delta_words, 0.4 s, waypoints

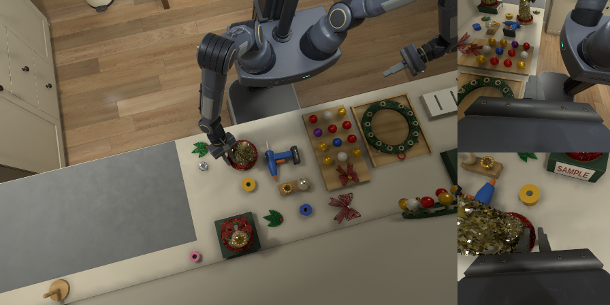R 3 1156 235, 35 80 -50, -80 -3 -60, 16. L 635 1021 568, -77 58 -27, -33 0 95, 0. Base. Camera 2039, 0 97 23, 100 0 0

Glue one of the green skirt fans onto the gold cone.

R left 20 up 30 away 12 tipaway 1 cw 1 tipright 1 open 19 L left 29 up 23 near 13 tipnear 2 cw 1 tipright 8 open 40
